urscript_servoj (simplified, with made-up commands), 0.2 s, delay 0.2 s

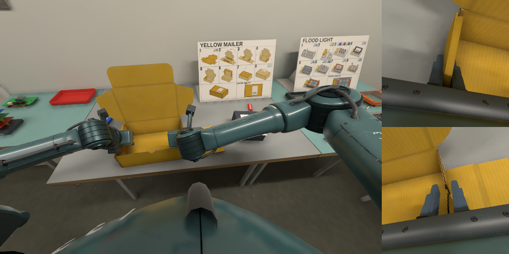R joints 85 11 -107 113 -152 81 102, 464 50 865, 75 17 -64, 22 -98 -1, 22. L joints 45 65 -63 129 35 -81 75, 435 282 827, 53 14 -84, 22 -98 -2, 10. Torso joints 332. Base. Head 3 46. Camera 108 3 1262, 70 4 -71, 5 -100 0
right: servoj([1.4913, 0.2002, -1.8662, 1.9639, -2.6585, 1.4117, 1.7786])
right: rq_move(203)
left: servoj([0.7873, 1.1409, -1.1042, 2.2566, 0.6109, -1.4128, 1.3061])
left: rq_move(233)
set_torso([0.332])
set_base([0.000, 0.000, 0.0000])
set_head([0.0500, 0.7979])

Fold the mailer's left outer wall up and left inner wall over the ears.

right: servoj([1.6123, 0.2841, -1.6937, 2.0378, -2.1682, 1.3974, 1.4874])
right: rq_move(191)
left: servoj([0.7749, 1.1631, -1.1006, 2.2624, 0.6092, -1.3697, 1.2997])
left: rq_move(252)
set_base([0.000, 0.000, -0.0002])
set_head([0.0487, 0.7976])
